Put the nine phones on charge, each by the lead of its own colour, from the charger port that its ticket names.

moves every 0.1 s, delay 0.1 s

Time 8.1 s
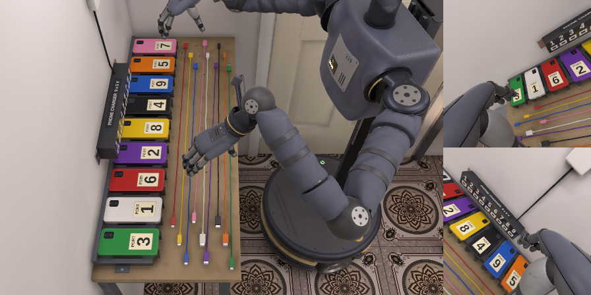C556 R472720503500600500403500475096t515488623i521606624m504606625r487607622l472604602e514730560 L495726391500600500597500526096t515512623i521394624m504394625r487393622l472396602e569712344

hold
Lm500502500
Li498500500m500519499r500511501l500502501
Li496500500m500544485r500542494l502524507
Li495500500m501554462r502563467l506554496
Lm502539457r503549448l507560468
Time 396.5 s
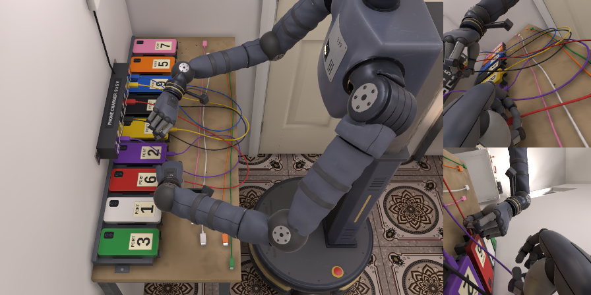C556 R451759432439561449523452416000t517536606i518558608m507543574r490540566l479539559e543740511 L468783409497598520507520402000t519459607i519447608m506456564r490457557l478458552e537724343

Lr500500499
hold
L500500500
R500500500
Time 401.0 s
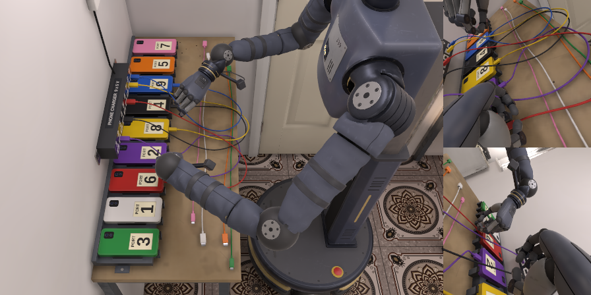C556 R472757455438574472480451415001t517535606i518559608m507543574r490540566l479539559e569744528 L469777408497600491512491401001t517465606i519441607m506456574r490459564l478461558e532718341

R520501544500515491500e539498506 L515474495501493500500
R515502545500515491500e533497505 L514482492501488500500l501500501
R508503546501515491500e525498502 L512491489501485500500
R502504547501515491500e517498500 L510497488501483500500i500500501
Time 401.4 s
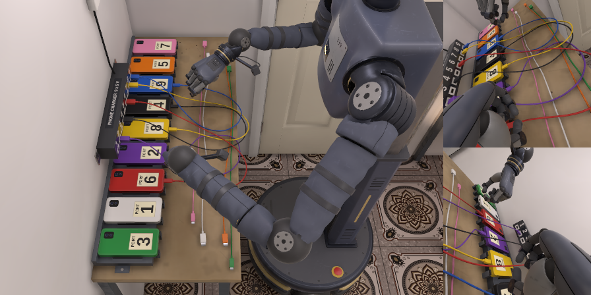C556 R480757475444581485456455422001t517535606i518559608m507543574r490540566l479539559e586743532 L476767405498600491525492404001t517465606i519441607m506457574r490459566l479461559e537715332

R498504547500516491500 L509499488501482500500
R497504547500516491500 L508499487501482500500
R498505547500516491500 L506501487502482501500
R498505547501516491500 L504502488502481501500
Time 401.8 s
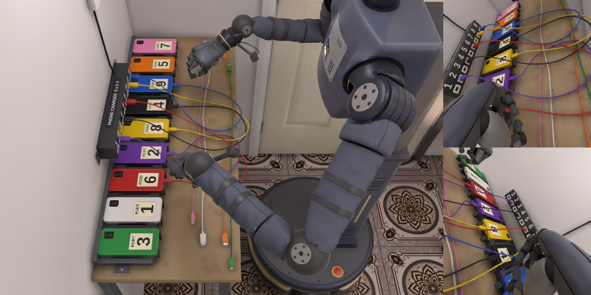C556 R480759496453588497433462436001t517535606i518559608m507543574r490540566l479539559e592742532 L480766400499600493550494414001t517465606i519441608m506457574r490459566l479461559e545714326

R498504547501515491500e498501500 L502502488501481500500
R497504547500515491500 L500503487501482500500
R497504547500516491500 L499504487501482501500
R497504547501516491500 L499503488501482501500
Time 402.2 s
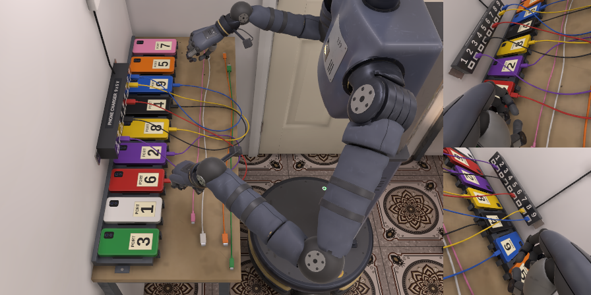C556 R480761518466594506415473454001t517535606i518559608m507543574r490540566l479539559e592742533 L480768394500600495573496431001t517465606i519441608m506457574r490459566l479461559e552714322

R499505547501515491500 L500503488501482500500
R500506548501515491500 L500504488501482500500
R503508548500516491500e492498504 L500505487501482501500
R505509548500516492500e493498504 L500505487501482501500
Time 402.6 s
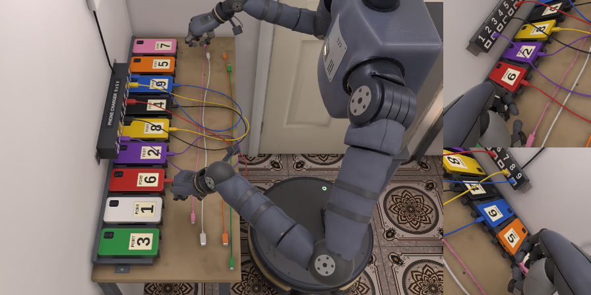C556 R480764539482597513404486475001t517535606i518559608m507543574r490540566l479539559e588741537 L480769389501600497589498454001t517465606i519441608m506457574r490459566l479461559e557716321

R507510545501515492500e493497506 L501508487501481500500
R507509542501514492500e492497507 L502511488501481500500
R505507531500510494500 L503513489501483501500
R503505521501506496500 L503514490501484501500
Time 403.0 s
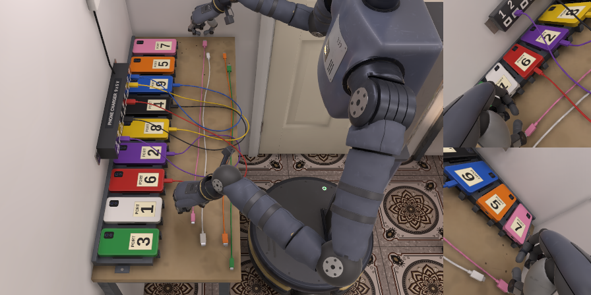C556 R484768558497599515400497497001t517535606i518559608m507543574r490540566l479539559e585739539 L481773383501600499598499481001t517465606i519441608m506457574r490459566l479461559e562720322

R502502510501503498500 L502511491500488500500e506505503
L502507494500492500500
L501503497
hold
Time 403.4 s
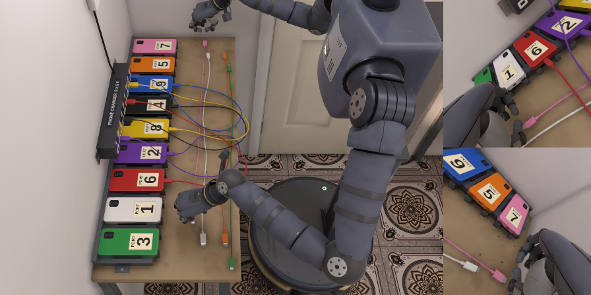C556 R484769562500599516400500501001t517535606i518559608m507543574r490540566l479539559e584739540 L482777380500600500600500497001t517465606i519441608m506457574r490459566l479461559e565722324

hold
hold
R500505500 L500502502
R500511500 L499506504500499500500
R500519500 L499510506500498500500
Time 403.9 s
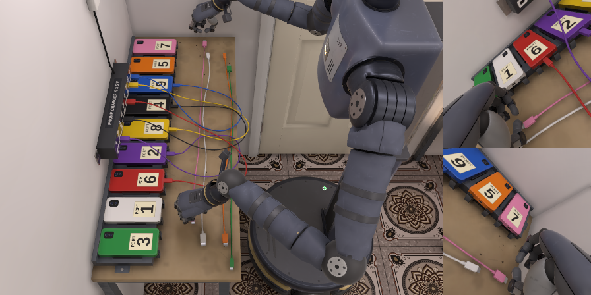C556 R484771562500599516400500501001t517535606i518559608m507543574r490540566l479539559e584739540 L481778380500600500600500497001t517465606i519441608m506457574r490459566l479461559e566723324

R500526499 L499513508500497500500
R501529499 L499514509500497500500
R501529500 L499515508499498500500
R501525500 L499515506499498500500
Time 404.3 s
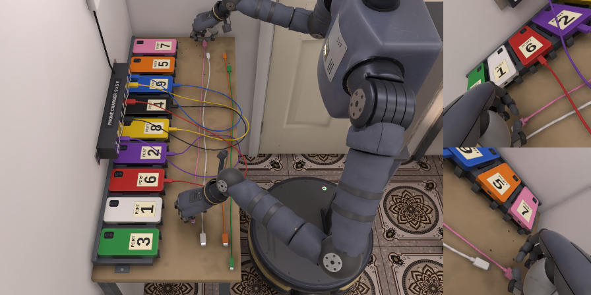C556 R484782562500599516400500501001t517535606i518559608m507543574r490540566l479539559e585740537 L481784384500600500600500501001t517465606i519441608m506457574r490459566l479461559e565727329

R501519500 L499514503
R500513500 L500511501
R500508500 L500508500
R500505500 L500505501
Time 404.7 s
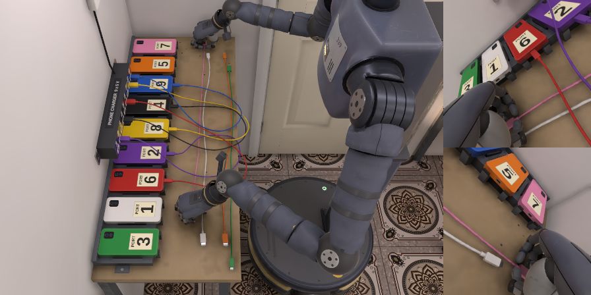C556 R484789562500599516400500501001t517535606i518559608m507543574r490540566l479539559e585741535 L481789385500600499600500502001t517465606i519441608m506457574r490459566l479461559e565730332

R501505499 L501504501
L501504500
Li499499501
L501504500500500499500
Rt500504500i500497501 Lt500497500i500503501
Ri500496501 L501504500t500496500i500504501
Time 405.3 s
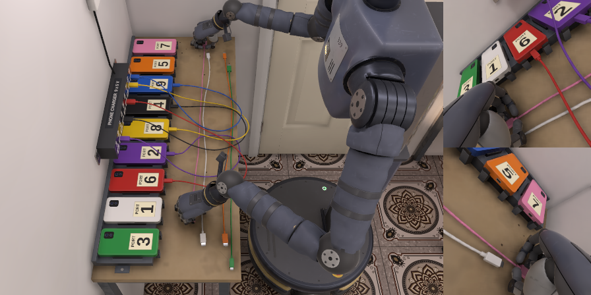C556 R484790562499599516400499501001t517535606i518559607m507543574r490540566l479539559e585741535 L480790385499600500600501502000t517464606i518442607m506457574r490459566l479461559e566731332

R501504500
Rt500502500i500496501 Lt500497500i500504500
Rt500503500i500496500 Lt500497500i500504500
Ri500496500 Lt500497500
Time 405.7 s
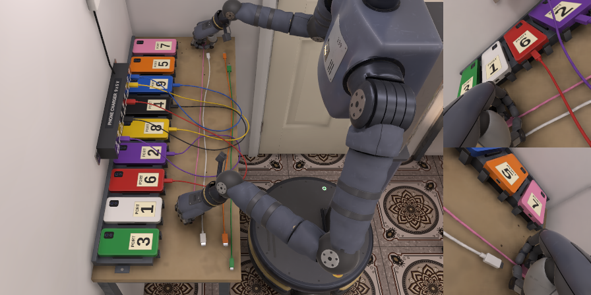C556 R484790562499599516400499501000t517539606i519555607m507543574r490540566l479539559e585741535 L480790385499600500600501502000t517461606i519445607m506457574r490459566l479461559e565731333

Rt500504500i500496500 Lt500496500i500504500
Lt500496500
Rt500500499i500499500 Lt501496497i501504498
Rt502508494i502492495m500500499r500500499l500500499 Lt502488492i503512493m500500497r500500497l500500498
